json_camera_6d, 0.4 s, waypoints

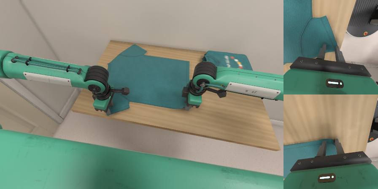R 217 49 626, 0 56 83, -19 81 -55, 30. L -151 66 615, 0 57 83, -20 81 -55, 31. Base. Camera 559, 0 -57 -82
{"right": {"position": [0.217, 0.049, 0.626], "rotation": [0.981, 0.159, -0.109, -0.192, 0.812, -0.551], "gripper": 0.030}, "left": {"position": [-0.151, 0.066, 0.615], "rotation": [0.980, 0.163, -0.114, -0.199, 0.809, -0.553], "gripper": 0.031}, "base": [0.000, 0.000, 0.000]}

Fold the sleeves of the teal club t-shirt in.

{"right": {"position": [0.217, 0.050, 0.628], "rotation": [0.981, 0.158, -0.109, -0.192, 0.811, -0.553], "gripper": 0.024}, "left": {"position": [-0.151, 0.067, 0.617], "rotation": [0.980, 0.166, -0.111, -0.199, 0.813, -0.548], "gripper": 0.027}, "base": [0.000, 0.000, 0.000]}
